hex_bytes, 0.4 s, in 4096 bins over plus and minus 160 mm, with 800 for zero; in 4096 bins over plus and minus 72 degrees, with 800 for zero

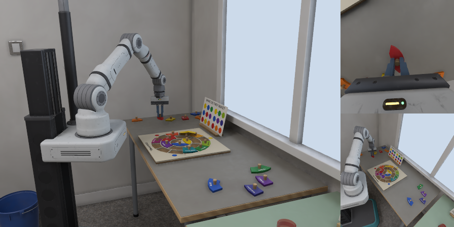R -75 502 1824, 0 100 0, -100 0 -2, 13. Base. Camera 575, -1 26 97, 100 2 0

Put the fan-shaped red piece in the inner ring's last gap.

D3E67080A7FF7FDA1FFF6800800800
